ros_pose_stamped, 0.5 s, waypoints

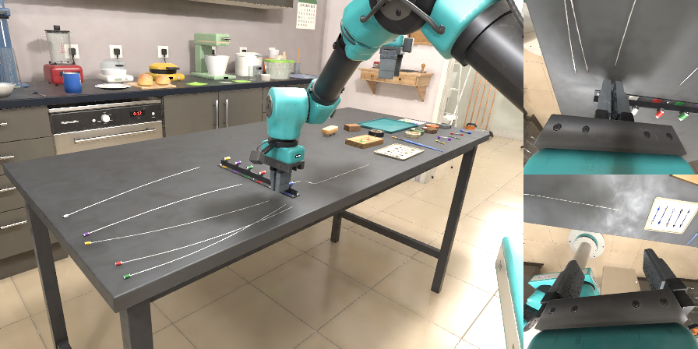R 480 -454 1133, 0 0 -100, 0 -100 0, 94. L 636 -98 883, 1 0 -100, 94 -33 1, 5. Camera 308 658 1215, 42 -84 -35, -89 -46 4
right_pose: {position: {x: 0.4803, y: -0.4535, z: 1.1332}, orientation: {x: -1.000, y: 0.000, z: 0.000, w: 0.000}}
right_gripper: {position: 0.0940}
left_pose: {position: {x: 0.6365, y: -0.0980, z: 0.8827}, orientation: {x: 0.815, y: 0.580, z: 0.004, w: 0.004}}
left_gripper: {position: 0.0047}

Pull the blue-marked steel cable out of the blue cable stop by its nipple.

left_pose: {position: {x: 0.6892, y: 0.0824, z: 0.8832}, orientation: {x: 0.815, y: 0.580, z: 0.004, w: 0.004}}
left_gripper: {position: 0.0000}
